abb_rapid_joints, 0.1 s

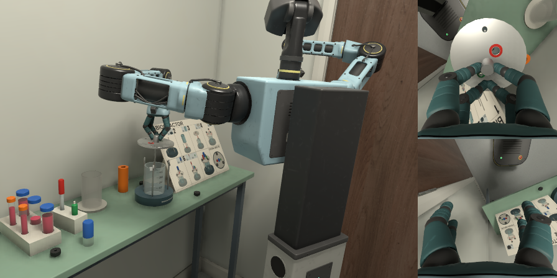R joints -2 125 24 115 -49 92 124, 366 -302 411, 0 0 -100, 0 100 0, 112, tips 19 -66 131, 19 66 131, -19 66 131, -19 -66 131. L joints 101 57 -97 107 -84 91 104, 461 235 252, 0 0 -100, 58 81 0, 14, tips 18 15 129, 19 -15 130, -19 -4 131, -19 5 131. Torso joints 769. Base. Camera -627 680 546, 82 -51 -24, -51 -86 8
T_ROB_R: MoveAbsJ [-1.6,125.0,24.1,115.3,-49.4,91.9,124.3], vmax, fine, tool0;
T_ROB_R: g_MoveTo 111.7;
T_ROB_R: Set_thumb [18.6,-65.8,131.2];
T_ROB_R: Set_index [18.6,65.7,131.2];
T_ROB_R: Set_middle [-18.6,65.7,131.2];
T_ROB_R: Set_ring [-18.6,-65.7,131.2];
T_ROB_L: MoveAbsJ [100.8,56.6,-96.6,106.9,-83.7,90.7,104.2], vmax, fine, tool0;
T_ROB_L: g_MoveTo 14.1;
T_ROB_L: Set_thumb [18.4,15.2,129.2];
T_ROB_L: Set_index [18.6,-15.1,130.2];
T_ROB_L: Set_middle [-18.6,-3.8,130.9];
T_ROB_L: Set_ring [-18.6,5.0,130.8];
Set_torso [769.1];
Set_base [0.0,0.0,0.0];

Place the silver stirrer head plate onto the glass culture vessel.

T_ROB_R: MoveAbsJ [-1.5,124.9,24.0,115.4,-49.5,91.9,124.3], vmax, fine, tool0;
T_ROB_L: MoveAbsJ [96.6,56.7,-98.6,107.3,-87.6,86.0,104.5], vmax, fine, tool0;
T_ROB_L: g_MoveTo 0.4;
T_ROB_L: Set_thumb [18.6,-16.8,108.3];
T_ROB_L: Set_index [18.6,31.9,87.2];
T_ROB_L: Set_middle [-18.6,41.5,81.3];
T_ROB_L: Set_ring [-18.6,-40.3,82.1];
Set_base [-0.1,0.2,0.0];
